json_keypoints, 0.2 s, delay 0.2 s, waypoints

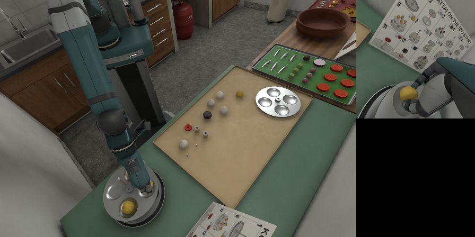R 710 64 133, 1 -8 -100, 98 19 0, 14, tips 16 26 124, 16 66 125, 6 45 63. Camera 931 201 705, -61 3 -79, 23 96 -14
{"arm": {"points": [708.8, 73.4, 252.5, 693.5, 60.6, 133.0, 727.2, 67.0, 132.9], "thumb": [15.8, 25.9, 123.7], "index": [15.6, 65.9, 124.9], "middle": [6.5, 44.7, 62.7]}}

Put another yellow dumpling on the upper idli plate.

{"arm": {"points": [710.7, 66.7, 239.8, 702.1, 54.3, 120.3, 722.9, 58.1, 120.3], "thumb": [16.0, 34.4, 121.8], "index": [16.5, 58.5, 123.1], "middle": [6.5, 44.7, 62.6]}}
